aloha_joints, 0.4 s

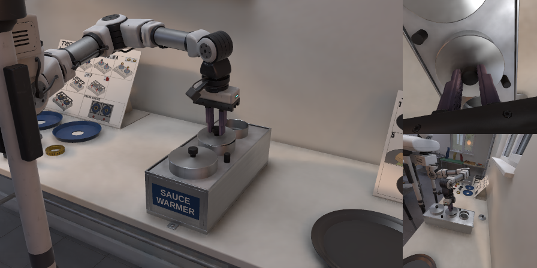R joints -8 102 84 113 84 93 75, 561 -339 1036, 14 2 -99, 0 100 1, 22. Torso joints 687. Base. Camera -304 -757 1445, 81 43 -41, 48 -88 2
[-0.139, 1.783, 1.472, 1.966, 1.469, 1.630, 1.304, 0.20, 0.687, 0.000, 0.000, 0.000]

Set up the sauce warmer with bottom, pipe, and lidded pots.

[-0.143, 1.740, 1.465, 1.905, 1.400, 1.636, 1.366, 0.00, 0.687, 0.000, 0.000, 0.000]
